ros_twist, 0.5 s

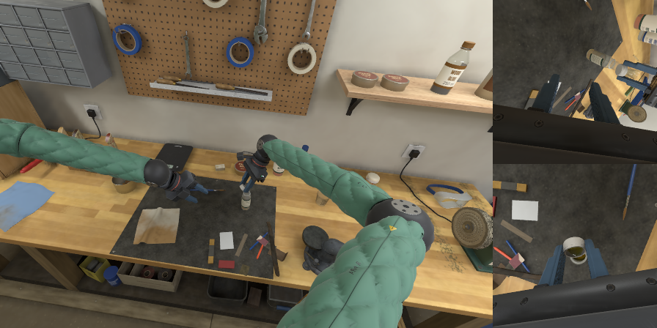R 852 -256 142, -20 35 -92, 86 50 0, 30. L 756 -92 159, 32 -55 -77, 38 -67 64, 46. Camera 181 -298 850, 75 5 -66, 12 -99 7

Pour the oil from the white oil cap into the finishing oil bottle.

right_twist: {linear: {x: 0.004, y: -0.008, z: -0.002}, angular: {x: 0.44, y: 0.26, z: 0.00}}
right_gripper: {position: 0.026}
left_twist: {linear: {x: 0.017, y: -0.028, z: 0.005}, angular: {x: -0.08, y: -0.05, z: 0.00}}
left_gripper: {position: 0.046}
